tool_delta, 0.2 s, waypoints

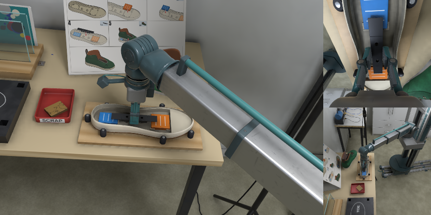R 0 663 638, 0 100 0, -2 0 100, 23. Camera 1509, 9 69 71, 99 -12 0

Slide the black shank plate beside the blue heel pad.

R500500505500500500477
